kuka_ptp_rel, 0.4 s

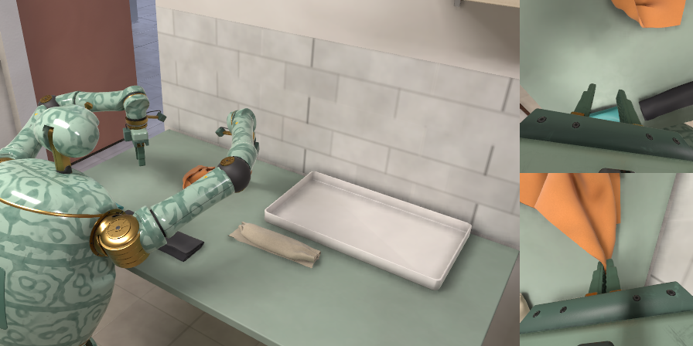R joints 132 26 -106 66 -101 85 83, 743 -178 101, 33 12 -94, 88 32 35, 3. L joints 129 29 -86 98 -117 125 -8, 545 113 123, 0 0 -100, -57 -82 0, 38. Torso joints 111. Base. Camera -521 -1063 972, 72 48 -50, 56 -83 2

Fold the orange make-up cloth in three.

R: PTP_REL {A1 1.53, A2 4.01, A3 -1.06, A4 2.62, A5 -2.21, A6 0.17, A7 5.18}
R: GRIP(3.6)
